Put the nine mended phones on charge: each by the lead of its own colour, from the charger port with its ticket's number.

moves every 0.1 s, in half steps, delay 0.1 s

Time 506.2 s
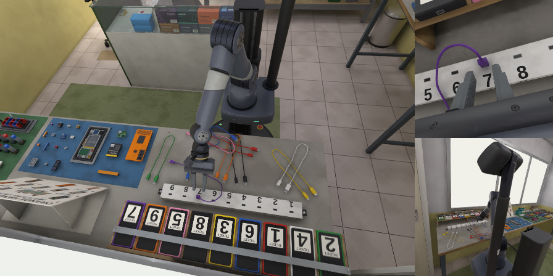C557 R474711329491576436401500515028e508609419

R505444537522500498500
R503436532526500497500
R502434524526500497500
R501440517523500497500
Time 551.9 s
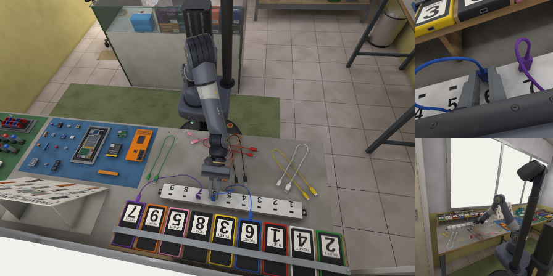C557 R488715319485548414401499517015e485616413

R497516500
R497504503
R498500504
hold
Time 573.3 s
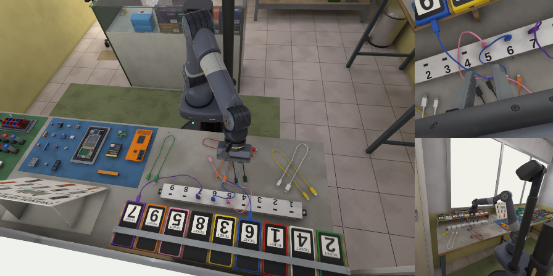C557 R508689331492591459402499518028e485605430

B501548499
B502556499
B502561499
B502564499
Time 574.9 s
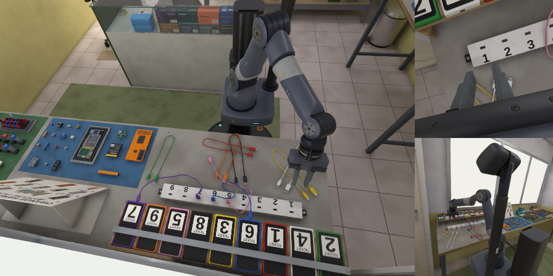C557 R564689321491591459402499518028e542605420

R489500509502510496500
R477500519505522491500
R458500534507540484500
R443500547511556478500
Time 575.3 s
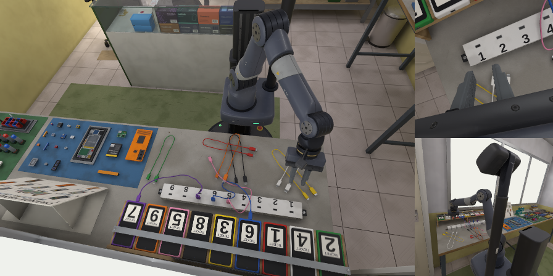C557 R561689324491592462405503530028e541605421

R429502561517572476500
R419502569518586475500
R416500571516590479500
R413500571517592483503
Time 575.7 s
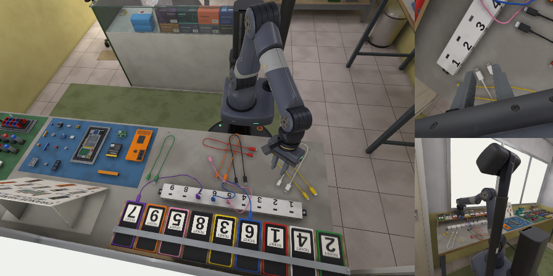C557 R546689337491597478437512577028e535602427

R411502565518592488500
R408502558519592492500
R403502546519592498500
R397502535518594500500
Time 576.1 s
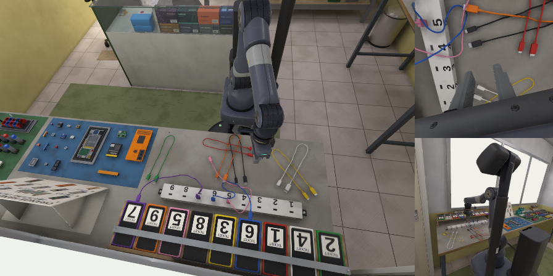C557 R526689350491600498502503600031e530600431

R395502526518590506500
R393504521517590512500
R397514520517588514500
R406526520517584517500
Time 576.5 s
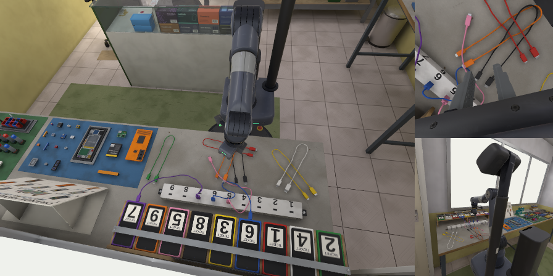C557 R503689356491598517566493575031e523602426

R424536521515570519500
R441542520512558518500
R461536516507540515500
R479524512505524509500
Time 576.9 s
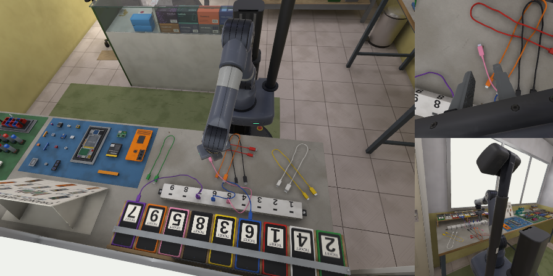C557 R488697360491594532594498534031e516607417

R491514508
hold
R500502500498500501500
hold
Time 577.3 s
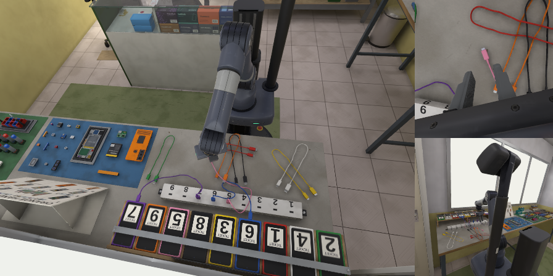C557 R486699361491594534596500527031e515608415

hold
R498516507500498500500
R497534513500496500497
R497558518500494500500
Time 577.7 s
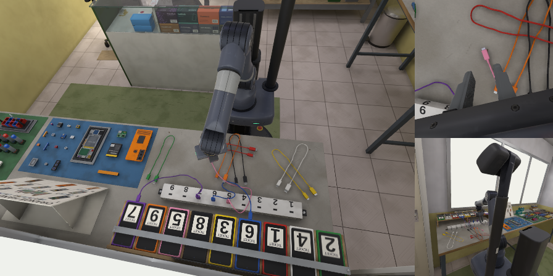C557 R486701362490594533596500527031e515608415

R495576522499494498500
R495582525500492500500
R496578524500492500500
R497562518
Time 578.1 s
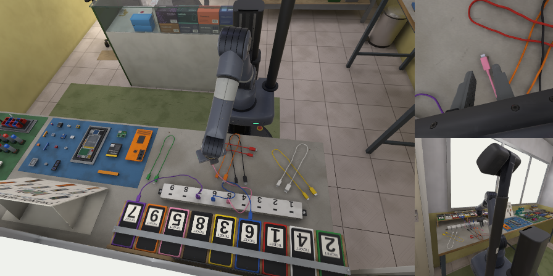C557 R485717366489594533595500532028e513610412

R497544513
R499530508
R499516506500498500500
R500508503
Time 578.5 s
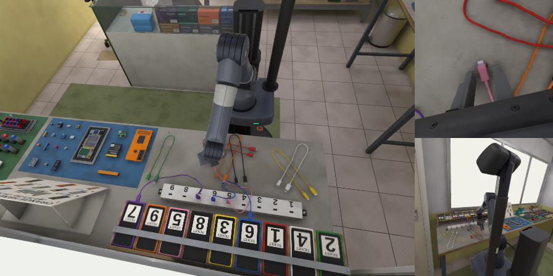C557 R485725369489594533594500534028e511613408

hold
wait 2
R498500501500500500472
hold
hold
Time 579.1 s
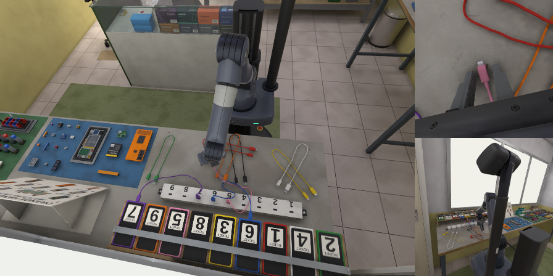C557 R485726369488594533594500534027e511613408

hold
hold
hold
hold
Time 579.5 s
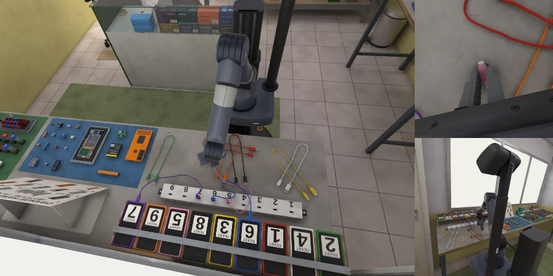C557 R485726369488594533594500534012e511613408

hold
R501494502
R500484500
R493466498497494497500
R486448496496486495500
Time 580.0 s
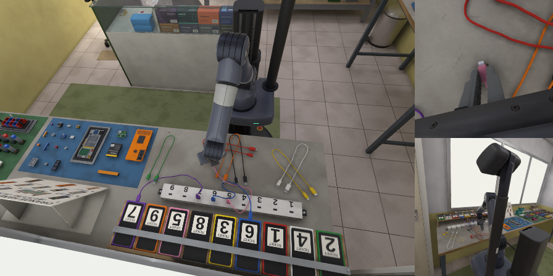C557 R485724369488594533594500534012e512612409

R475430492495472491500
R464414488494458487500
R454404481491448486500
R447400479491440486500
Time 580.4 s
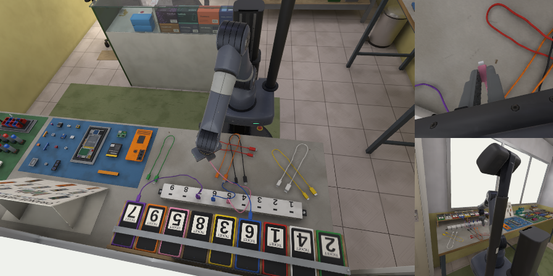C557 R480709366489596527585495552012e512607417

R446408475491434486500
R446416469490432488500
R446430462488430492500
R447446458489428493500
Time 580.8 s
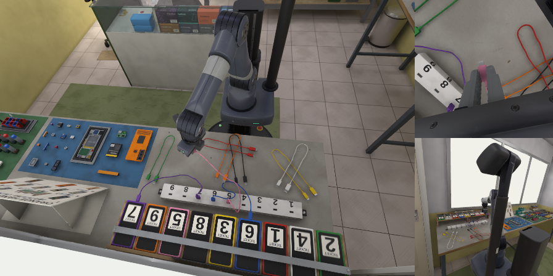C557 R468688360489598515551493586012e511604424

R448458449488426495500
R449464447487424497500
R447466445486422501500
R453470443485424504500
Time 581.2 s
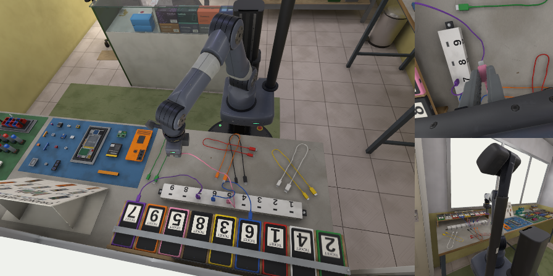C557 R456678350489599500497500600012e506606422

R464480437485422507500
R481496430488424510500
R508516421489424512500
R533534417490424513500
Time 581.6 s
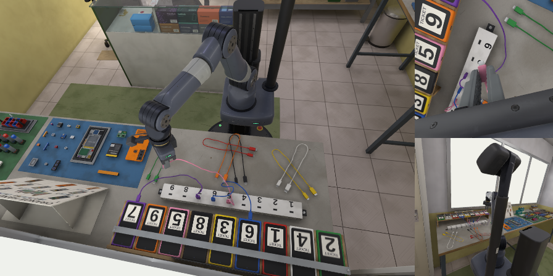C557 R449673336490598484444508582012e501611416

R545554419490428513500
R544570430491436515500
R530578452492448512500
R520580471493458511500
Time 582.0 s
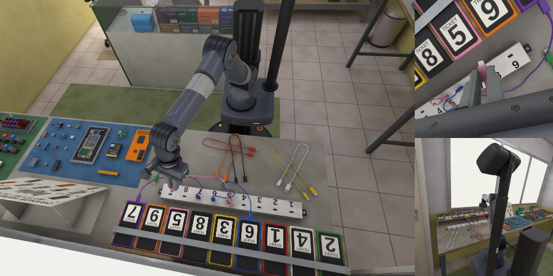C557 R456684318492596473409504541012e501615408

R507570489494472508500
R503558497495480507500
R498536501
R500520503
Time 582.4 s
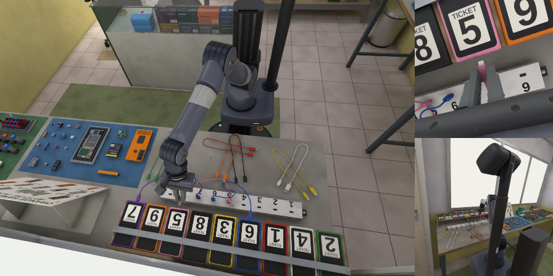C557 R459699314493594467402499518012e501618405

R500510503500500500500
hold
hold
hold
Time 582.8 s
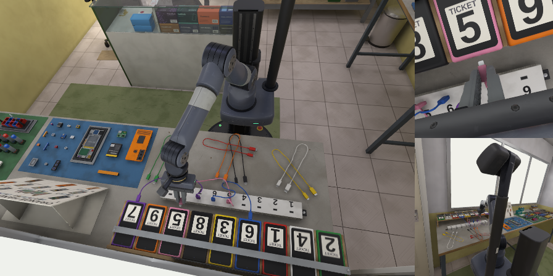C557 R459702314493594467401499517012e500619404

hold
R501500502
R503498503
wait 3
R499500496
R499500493
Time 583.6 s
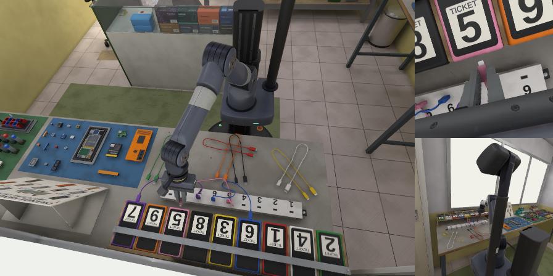C557 R459702314493594467401499517012e500618405

R499502493
R499500493
R499500493
R499502493
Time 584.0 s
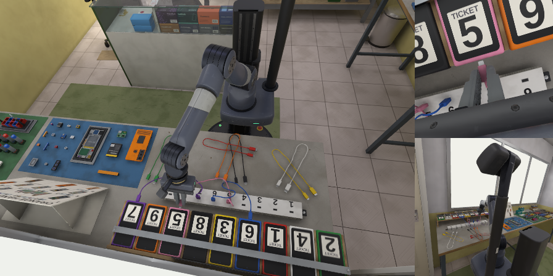C557 R459701312493594466401499517012e500620403

R498502488
R497504484
R497504484
R497504487
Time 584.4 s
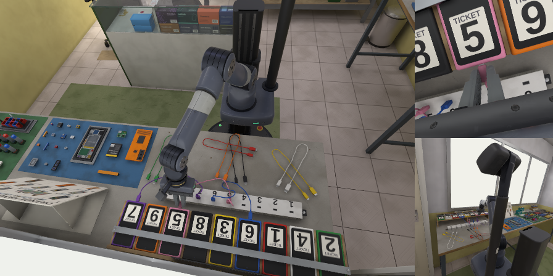C557 R459702310494594467401499517012e500621402

hold
hold
R498504494
R499502498496500501516
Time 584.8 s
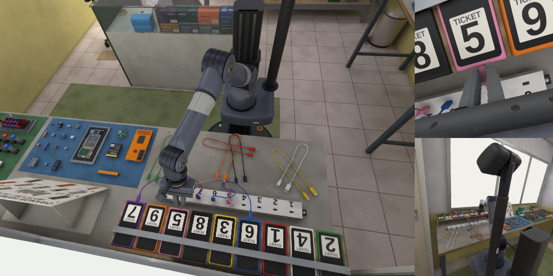C557 R459702310494595468401499517012e499622401

hold
hold
hold
R501498504
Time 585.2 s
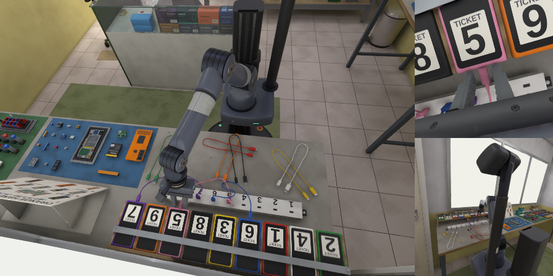C557 R458702310493594467401499517028e499622401

R501488507
R502476512
R504458520
R506448529
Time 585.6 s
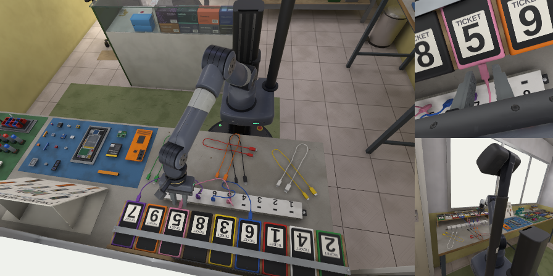C557 R459698311493594466401499517028e500620403

R504452527
R504470520
R502484512
hold
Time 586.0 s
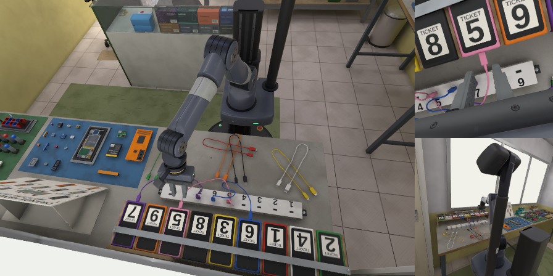C557 R460689316493594466401499517028e502615408

hold
hold
B500499500
B500491500
B499476500
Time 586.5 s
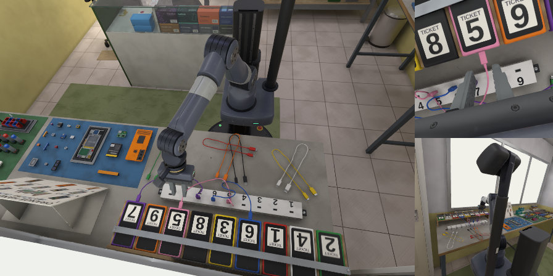C557 R460689316493594466401499517028e502615409

B499461500
B499452501
B499450501
B498454501
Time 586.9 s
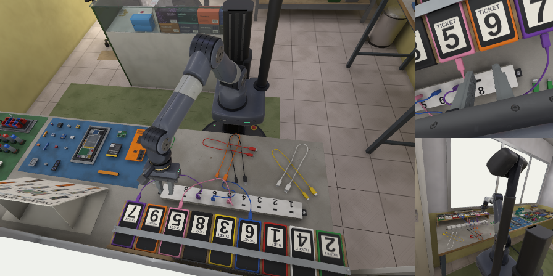C557 R445689319493594466401499517028e488615411

B499465500
B500481500
hold
hold
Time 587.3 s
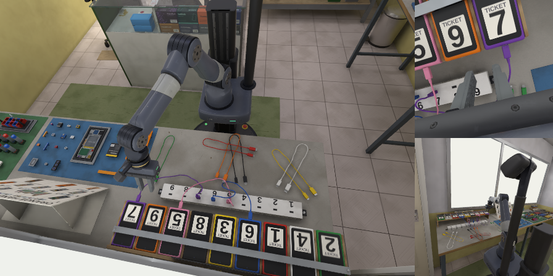C557 R429689321494594466401499517028e472615414

hold
hold
hold
hold
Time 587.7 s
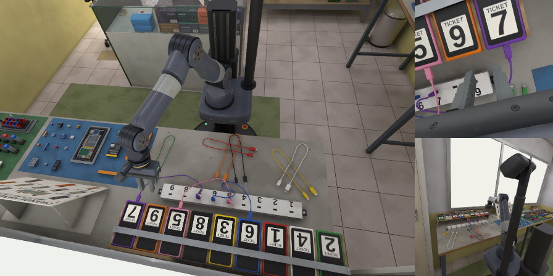C557 R430689321493594466401499516028e473615414

hold
R515500506500490503500
R534500513499478506500
R562500522499460511500
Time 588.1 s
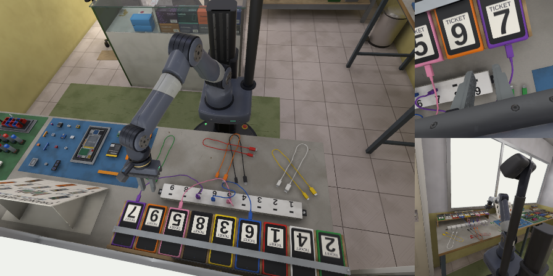C557 R432689322494594466401498511028e473614414

R587500530497444515500
R610500537496428521500
R624500541495418525500
R628500543493416526500
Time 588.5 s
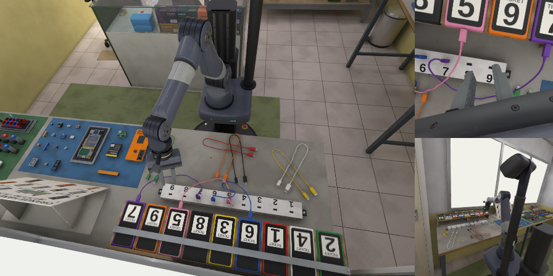C557 R452689328498593462407484467028e482607423

R632502544493414526503
R628502543492416528500
R631502543490416529500
R629500541488416530500
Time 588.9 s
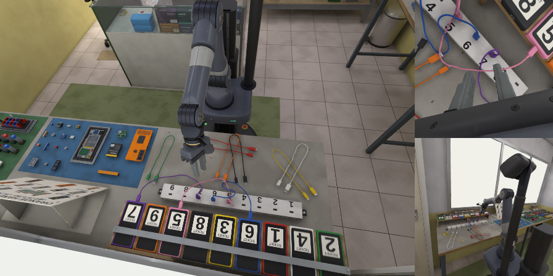C557 R481689337504590457450465421031e492600436

R631500537487416531500
R631502527485418533500
R628502511484420534500
R631502493483422532500
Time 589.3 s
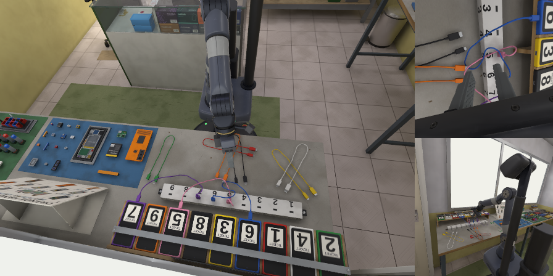C557 R510689344510588453515452414031e498597446

R633502479483422532500
R631502470481424534500
R631502468479426535500
R633502466478426536500
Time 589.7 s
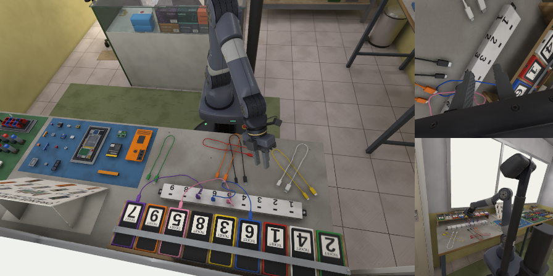C557 R539689339516584449570454446031e505599441

R631504468475426536500
R617516472475434533500
R602532476478442531500
R581552485482452525500
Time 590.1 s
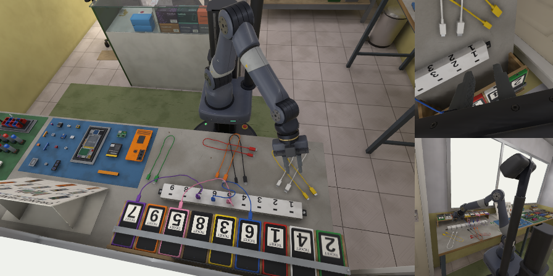C557 R566691333522581445596472497031e515603432

R565570494484460521500
R551584499487466519500
R542586501487472516500
R535580505489476514500
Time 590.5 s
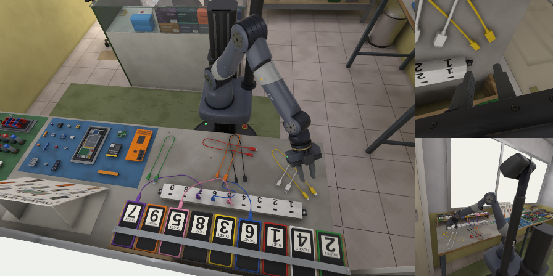C557 R580707332525578443595490528031e525610423

R531570506490478513500
R521550504494484508500
R514532501495490504500
R507514502
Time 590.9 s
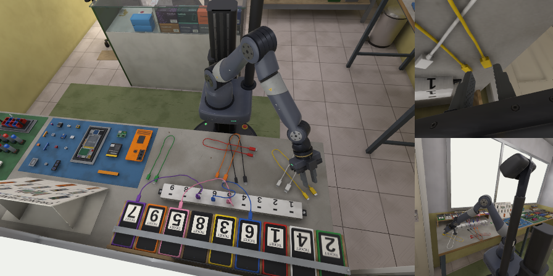C557 R586720333527577442591500542031e533616417

hold
R497500503500500500500
hold
R497502500
R501506494
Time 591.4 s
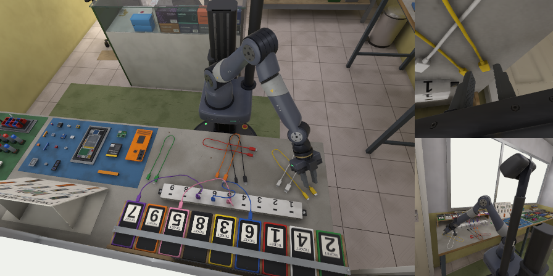C557 R586721333527577442590501543031e534618416

R502510490500500500497
R506516485
R508520481500498500500
R507516484
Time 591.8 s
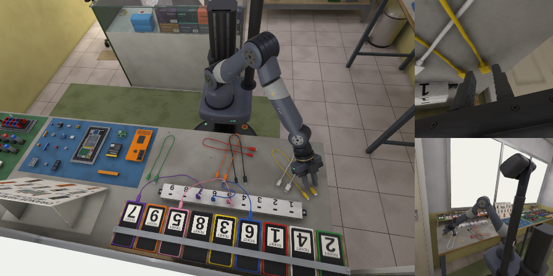C557 R588723330527577442590501543028e535620414

R504510492
R500504497
hold
R498502501
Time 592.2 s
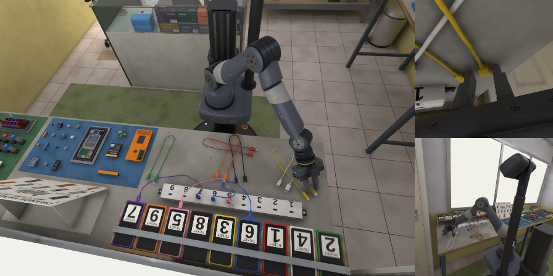C557 R588725328528577442590501544028e536622412

R500502503500500500472
hold
R498500501
hold
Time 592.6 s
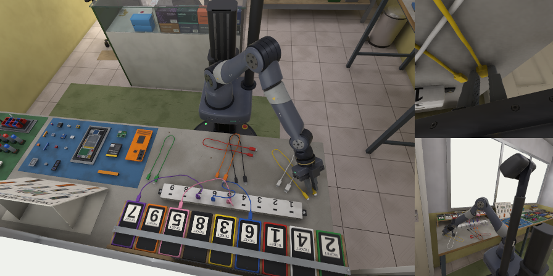C557 R589725328527577442590501544016e536622412

hold
hold
R498494501
R498486501
R498468504499502498500
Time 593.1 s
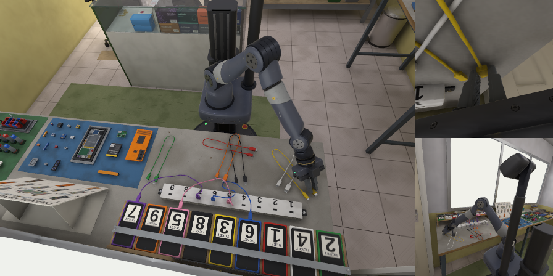C557 R588725328527577442590501544015e536622412

R498448504500504497500
R495424507500508497500
R492404506502510496500
R492390512503512495500
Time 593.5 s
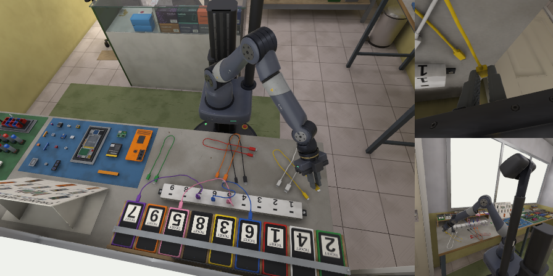C557 R588711328526577441592499540015e533617417

R494382518504516492500
R498386530501518489500
R504390540499518486500
R510392556496520480500
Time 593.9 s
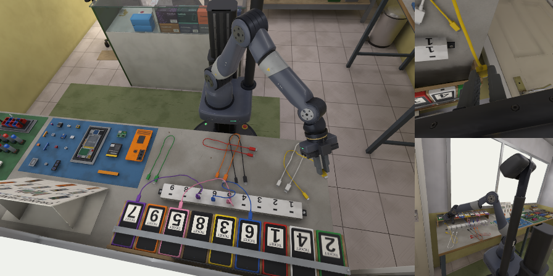C557 R587686333525576439595492529015e526608428

R515398565497522477500
R515400565497522477500
R512396562497520477500
R503392552498518476500
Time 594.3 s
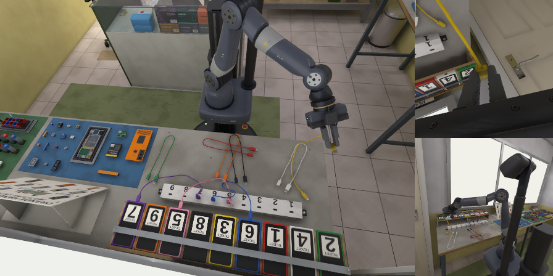C557 R591663346527569433596476513015e518601442

R493390539500518474500
R484386528501518476500
R481380524501516476500
R478382518501514476500
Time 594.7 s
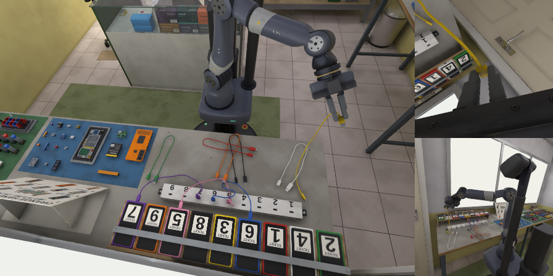C557 R589638354529564429591459501015e510597453

R478378518503516475500
R478376518504516476500
R478380518504514476500
R479394515502512477500
